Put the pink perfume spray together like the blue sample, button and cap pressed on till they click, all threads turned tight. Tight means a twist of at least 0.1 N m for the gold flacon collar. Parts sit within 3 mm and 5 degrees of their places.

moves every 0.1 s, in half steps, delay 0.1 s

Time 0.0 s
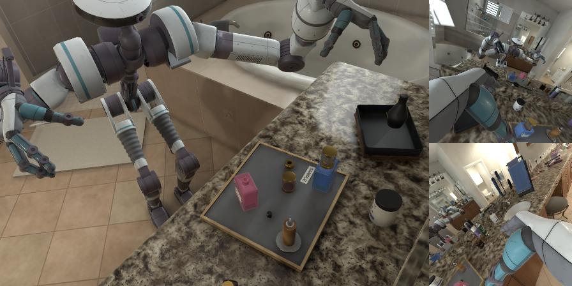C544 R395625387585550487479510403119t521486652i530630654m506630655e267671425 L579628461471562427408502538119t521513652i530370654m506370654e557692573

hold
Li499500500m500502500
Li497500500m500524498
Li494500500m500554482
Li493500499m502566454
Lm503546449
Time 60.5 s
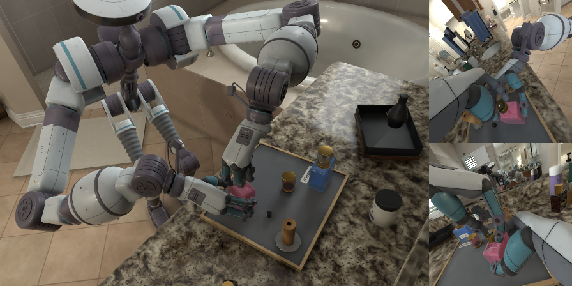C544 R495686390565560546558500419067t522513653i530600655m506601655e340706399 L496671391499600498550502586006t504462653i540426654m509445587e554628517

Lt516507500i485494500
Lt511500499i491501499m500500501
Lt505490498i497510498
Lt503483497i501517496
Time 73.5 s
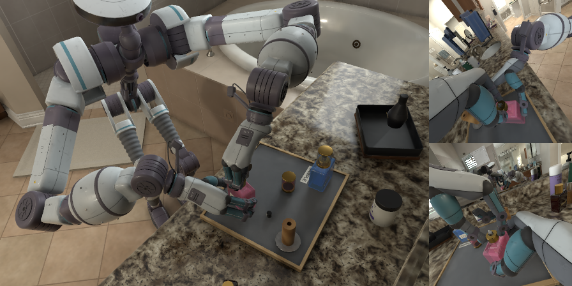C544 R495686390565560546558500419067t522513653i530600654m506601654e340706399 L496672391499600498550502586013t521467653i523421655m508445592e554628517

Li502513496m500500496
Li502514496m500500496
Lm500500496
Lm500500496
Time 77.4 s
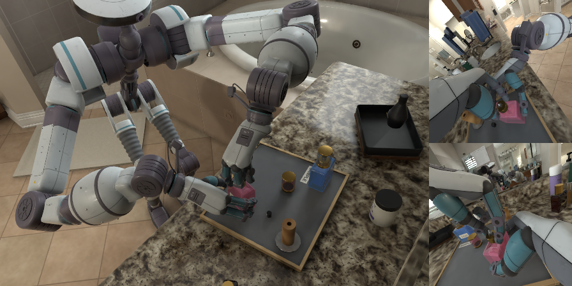C544 R495686390565560546558500419067t521513653i530600654m505601654e340706399 L496672391499600498550502586002t501459653i542427655m509445588e554628517

Lt517509500i485492500
Lt512503500i489498500
Lt507493498i495508498
Lt503484497i499516497
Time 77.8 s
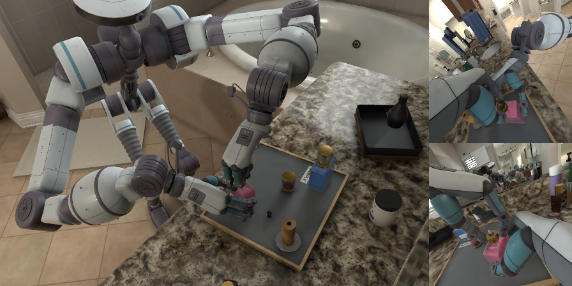C544 R495686390565560546558500419067t521513653i530600654m505601654e340706399 L496672391499600498550502586017t519468653i526418655m509445588e554628517

Lt502482496i501517496
L500500500t499483496i503516495
Lt498483496i504516495
Lt498482496i505517495
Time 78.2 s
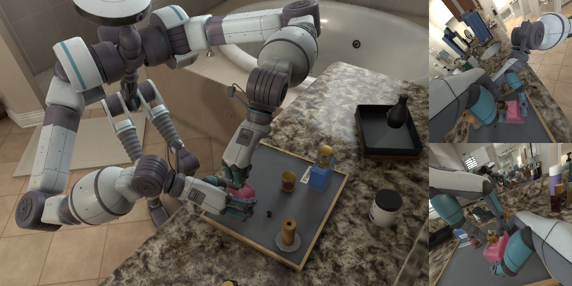C544 R495686390565560546558500419067t521513653i530600654m505601654e340706399 L496672391499600498550502586011t520465653i524422655m509445588e554628517

Lt498481496i504517495
Lt499480497i504518495
Lt500480497i503518495
Lt502479497i502518495
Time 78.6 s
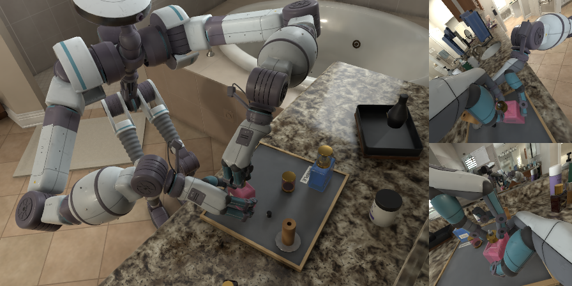C544 R495686390565560546558500418067t522514653i530600654m505601654e340706399 L496672391499600498550502586008t512462653i531424655m509445588e554628517

Lt504480497i500518495
Lt506481497
Lt497499500i503501500
Lt495502500i504498500
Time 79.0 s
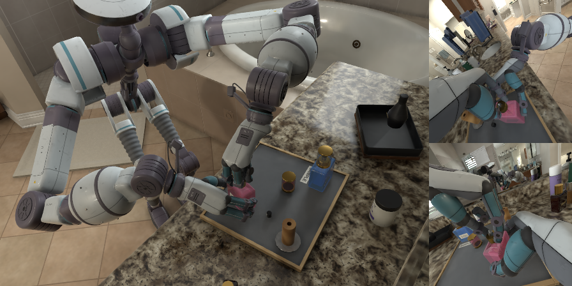C544 R495686390565560546558500418067t521514653i530600654m505601654e340706399 L496672391499600498550502586000t505456653i539430655m509445588e554628517

Lt497503500i503496500
Lt503507500i497493500
Lt511510500i490491500
Lt516510500i484491500
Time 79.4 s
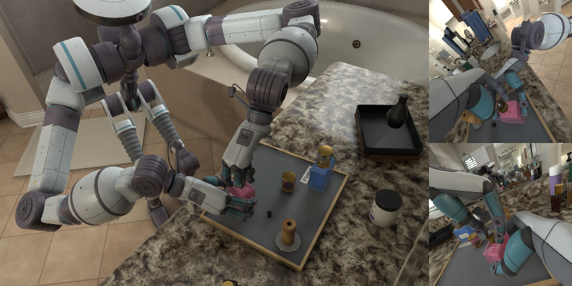C544 R495686390565560546558500419067t521513653i530600654m505601654e340706399 L496672391499600498550502586004t502460653i541426655m509445588e554628517

Lt515505500i487495500
Lt509497499i493504499
Lt505487498i499513497
Lt503482497i501517496
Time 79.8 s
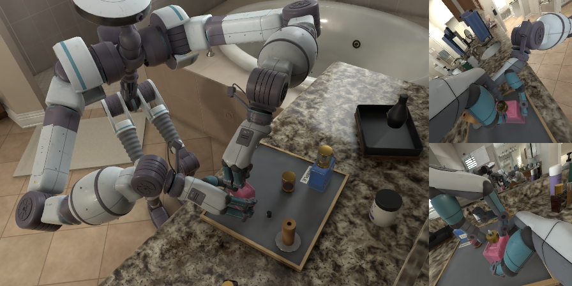C544 R495686390565560546558500419067t521513653i530600654m505601654e340706399 L496672391499600498550502586015t520467653i525419655m509445588e554628517

Lt499483496i502517495
Lt498483496
Lt498483496i504517495
Lt498482496i505517495
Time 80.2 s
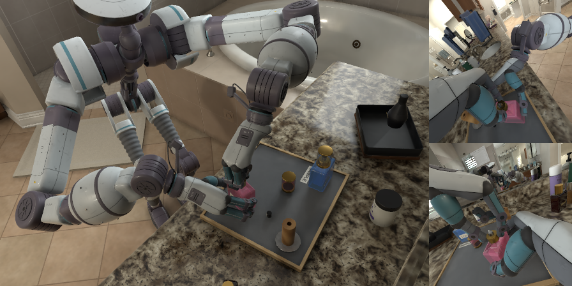C544 R495686390565560546558500419067t522513653i530600654m505601654e340706399 L496672391499600498550502586011t518465653i524422655m509445588e554628517

Lt499481496i505518495
Lt499480497i503518495
L500500500t501479497i502518495
Lt503479497i501518495
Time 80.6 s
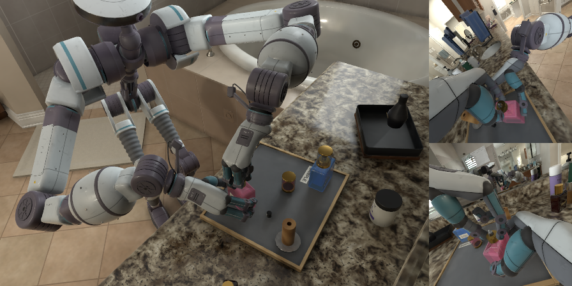C544 R495686390565560546558500418067t522514653i530600654m505601654e340706399 L496672391499600498550502586007t511462653i532425655m509445588e554628517

Li499518495
Lt497498500i503502500
Lt496501500i504499500
Lt496502500i504497500
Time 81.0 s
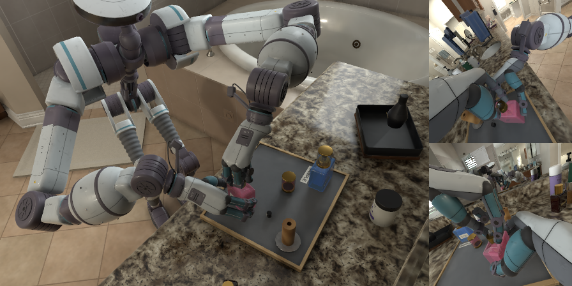C544 R495686390565560546558500418067t522514653i530600654m505601654e340706399 L496672391499600498550502586000t504457653i539430655m509445588e554628517

Lt501505500i500495500
L500502500t508509500i492491500
Lt515510500i486490500
Lt516508500i485493500
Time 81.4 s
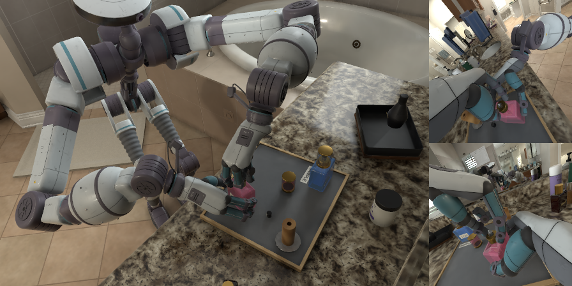C544 R495686390565560546558500419067t521514653i530600654m505601654e340706399 L496672391499600498550502586007t505462653i539424655m509445588e554628517

Lt511501499i490500499
Lt506491498i496510498
Lt503483497i500517496
Lt499482497i502517496
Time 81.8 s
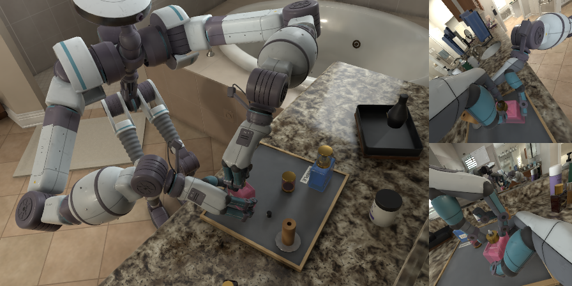C544 R495686390565560546558500419067t521513653i530600654m505601654e340706399 L496672391499600498550502586013t520466652i524421654m509445588e554628517

Li503516496
Lt498483496i504516495
Lt499482496i505517495
Lt499481496i505517495
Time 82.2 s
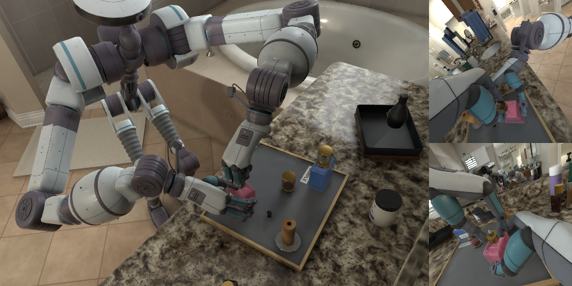C544 R495686390565560546558500419067t522514653i530600654m505601654e340706399 L496672391499600498550502586010t517464653i525422655m509445588e554628517

Lt499480496i504518495
Lt500480497i502518495
Lt503480497i501518495
Lt504480498i499518495
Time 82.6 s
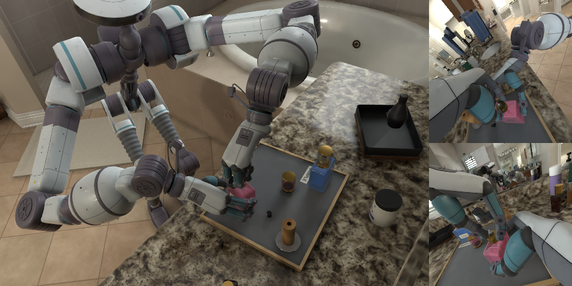C544 R495686390565560546558500418067t522514653i530600654m505601654e340706399 L496672391499600498550502586005t509461653i534426655m509445588e554628517

Lt497496500i503503500
Lt496499500i503500500
Lt496501500i505498500
Lt499503500i502497500
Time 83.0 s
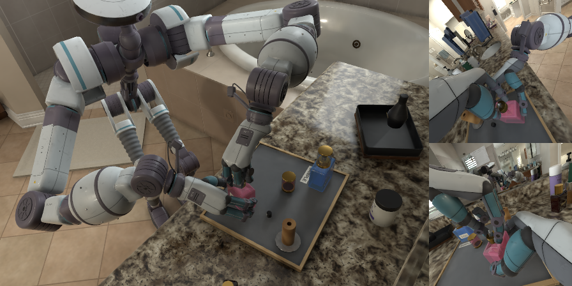C544 R495686390565560546558500419067t521514653i530600654m505601654e340706399 L496672391499600498550502586000t503458653i539429655m509445588e554628517

Lt505507500i496493500
Lt512510500i488491500
Lt516509500i484492500
Lt513504499i488497499
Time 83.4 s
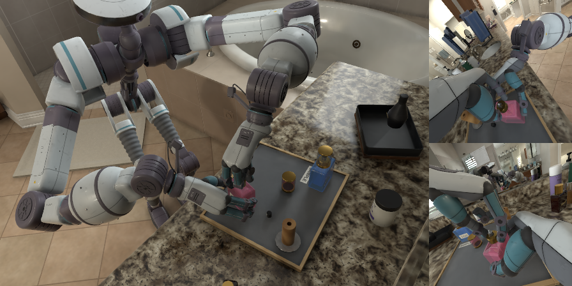C544 R495686390565560546558500419067t521513653i530600654m505601654e340706399 L496672391499600498550502586010t507463653i536422655m509445588e554628517

Lt508495498i494505498
Lt504486497i499514497
Lt503482496i501517496
Lt499483497i502517496
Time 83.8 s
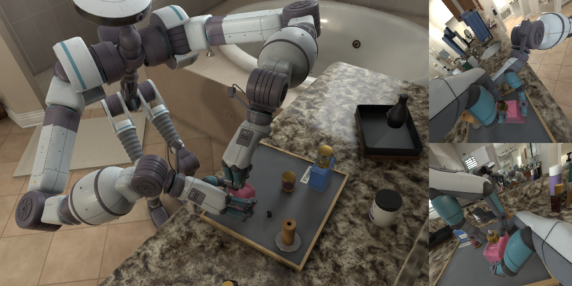C544 R495686390565560546558500419067t521513653i530600654m505601654e340706399 L496672391499600498550502586012t520465652i524421654m509445588e554628517

Li503516495
Lt498482496i505517495
Lt498481496i505517495
Lt499480496i505518495
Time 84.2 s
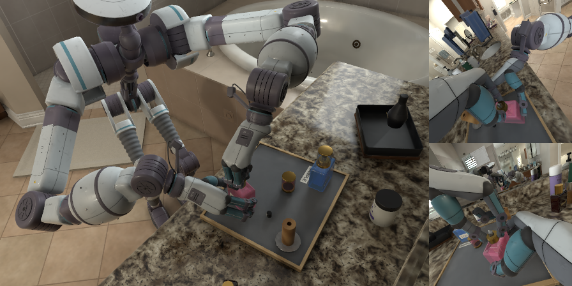C544 R495686390565560546558500418067t521514653i530600654m505601654e340706399 L496672391499600498550502586010t516464653i525423655m509445588e554628517

Rt500518499m501493499 Lt500480497i503518495
Lt502480497i503518495
Lt503480497i500518495
Lt505480497i498518494
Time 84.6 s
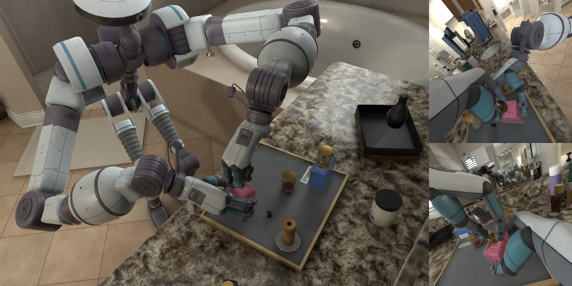C544 R495686390565560546558500418067t521513653i530600654m506601654e340706399 L496672391499600498550502586004t508460653i535427655m509445588e554628517

Lt497498500i503501500
Lt496501500i505499500
L501502498t497503500i504497500
Lt502506500i499494500
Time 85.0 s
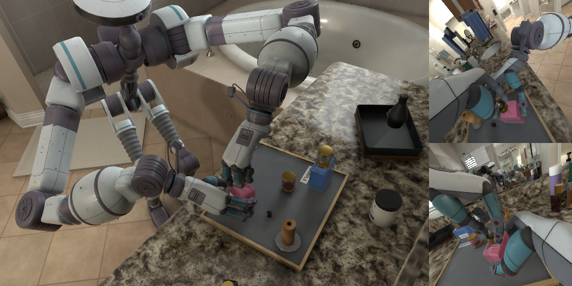C544 R495686390565560546558500418067t521513653i530600654m506601654e340705399 L496672391499600498550502586000t503457653i540429655m509445588e554628517

Lt509509500i491491500
Lt515510500i485491500
Lt515507500i486494500
Lt510499499i491502499
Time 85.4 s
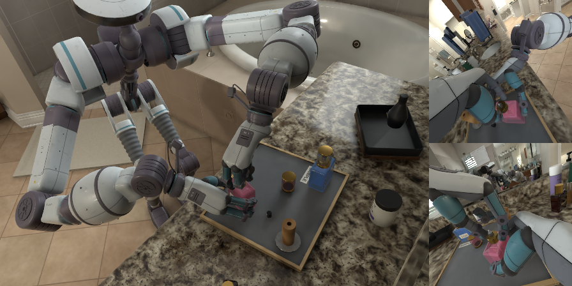C544 R495686390565560546558500419067t521513653i530600654m506601654e340705399 L496672391499600498550502586013t511466653i533420655m509445588e554628517

Lt505489498i497511498
Lt503482496i501517496
Lt499482496i502517496
Li503516495
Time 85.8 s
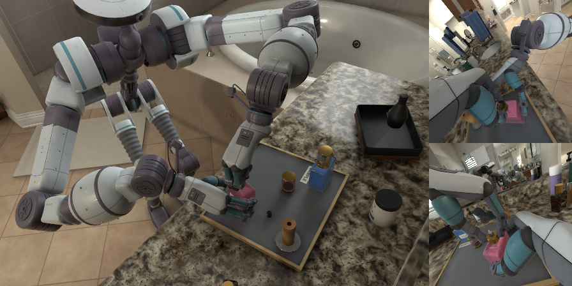C544 R495686390565560546558500419067t521513653i530600654m506601654e340705399 L496672391499600498550502586012t520465653i524422655m509445588e554628517

Lt498483496i504516495
Lt499482496i505517495
L500500500t499481496i504517495
Lt500480497i504518495
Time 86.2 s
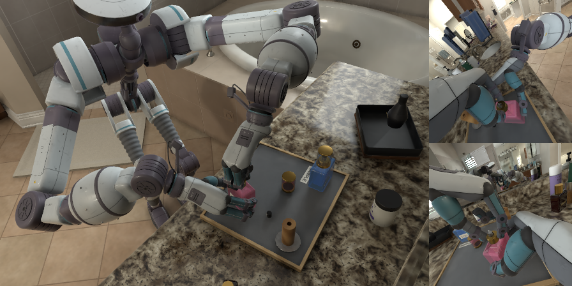C544 R495686390565560546558500418067t521513653i530600654m506601654e340705399 L496672391499600498550502586010t515464653i528423655m509445588e554628517

Lt501479497i502518495
Lt503479498i501518495
Li498517495
Lt498497500i503502500
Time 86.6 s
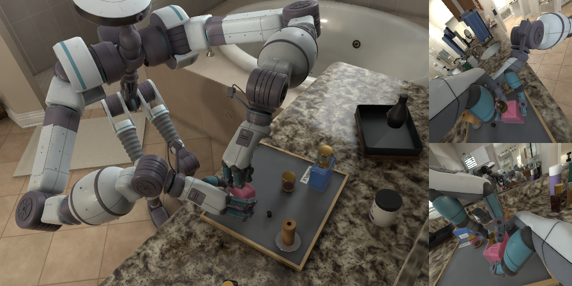C544 R495686390565560546558500418067t521513653i530600654m506601654e340705399 L496672391499600498550502586002t506459653i536428655m509445588e554628517

Lt497500500i504499500
Lt496501500i505498500
Lt499503500i501496500
Lt506508500i494492500
